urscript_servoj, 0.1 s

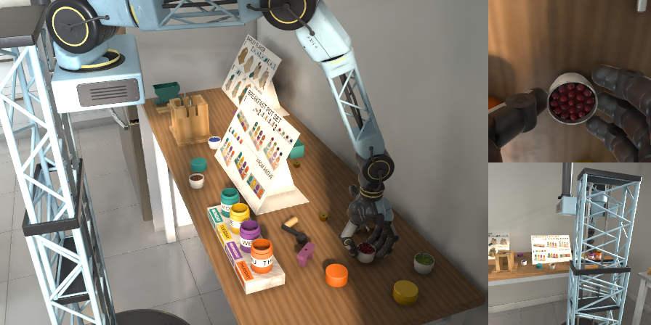R joints 28 78 7 81 -17 22 -13, 716 -277 44, 1 0 -100, 100 4 1, 47, tips 0 -34 175, 30 31 177, 0 36 179, -30 30 177. Torso joints 875. Base. Camera 157 -1294 969, 18 85 -50, 97 -23 -3
servoj([0.4802, 1.3540, 0.1149, 1.4093, -0.2882, 0.3838, -0.2282])
rq_move(177)
set_thumb([0.000, -0.034, 0.175])
set_index([0.030, 0.031, 0.177])
set_middle([0.000, 0.036, 0.179])
set_ring([-0.030, 0.030, 0.177])
set_torso([0.875])
set_base([0.000, 0.000, 0.0000])

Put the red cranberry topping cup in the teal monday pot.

servoj([0.4748, 1.2952, 0.1112, 1.4813, -0.2846, 0.3704, -0.2191])
rq_move(202)
set_thumb([0.000, -0.026, 0.174])
set_index([0.030, 0.027, 0.177])
set_middle([0.000, 0.026, 0.177])
set_ring([-0.030, 0.027, 0.177])
set_base([0.000, 0.000, -0.0001])
